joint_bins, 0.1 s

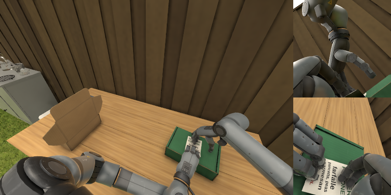R joints 49 36 -52 95 66 -72 -12, 569 -32 106, -8 -19 -98, 34 92 -21, 61, tips 17 7 124, 27 84 125, 6 85 124, -16 86 121. L joints 21 30 -76 94 -74 -76 112, 505 -4 103, 86 -1 -51, -51 1 -86, 0, tips 17 -40 122, 24 -52 124, 6 -52 122, -13 -50 120. Torso joints 673. Base. Head 30 36. Camera 125 44 664, 70 41 -59, 51 -86 0

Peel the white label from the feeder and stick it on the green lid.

128 128 128 128 128 128 128 166 128 128 128 128 128 128 128 128 128 128 128 128 128 128 128 128 128 128 128 0 128 128 128 128 128 128 128 128 128 128 128 128 128 128 128 128 128 128
